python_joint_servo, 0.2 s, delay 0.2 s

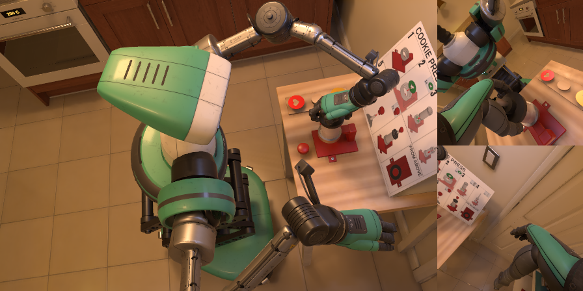R joints 28 112 26 110 111 -87 28, 409 -342 380, 0 0 -100, 100 0 0, 96, tips 15 -12 123, 21 106 124, 4 106 125, -13 107 122, -28 104 102. L joints 123 11 -107 67 140 -115 -135, 464 41 173, -1 1 -100, 98 -21 -1, 67, tips 16 -5 124, 24 -87 125, 6 -87 125, -10 -43 56, -22 -42 51. Torso joints 183. Base. Camera 265 -529 1224, -12 45 -88, 98 -9 -18
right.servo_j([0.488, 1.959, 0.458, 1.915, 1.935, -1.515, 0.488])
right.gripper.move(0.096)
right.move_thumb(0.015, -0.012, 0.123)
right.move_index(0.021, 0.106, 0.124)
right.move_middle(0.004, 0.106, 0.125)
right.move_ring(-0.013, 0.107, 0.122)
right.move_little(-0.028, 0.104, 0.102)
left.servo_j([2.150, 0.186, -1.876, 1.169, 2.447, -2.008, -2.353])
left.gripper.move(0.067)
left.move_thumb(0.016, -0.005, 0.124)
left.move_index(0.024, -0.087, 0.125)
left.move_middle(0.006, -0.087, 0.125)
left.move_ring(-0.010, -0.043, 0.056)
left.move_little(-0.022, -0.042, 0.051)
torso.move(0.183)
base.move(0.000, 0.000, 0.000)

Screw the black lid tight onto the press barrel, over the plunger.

right.servo_j([0.487, 1.962, 0.460, 1.914, 1.937, -1.514, 0.489])
left.servo_j([2.176, 0.355, -1.908, 1.290, 2.603, -1.718, -1.868])
left.gripper.move(0.077)
left.move_thumb(0.016, 0.001, 0.124)
left.move_index(0.023, -0.095, 0.125)
left.move_middle(0.006, -0.095, 0.125)
left.move_ring(-0.010, -0.042, 0.058)
left.move_little(-0.022, -0.041, 0.052)
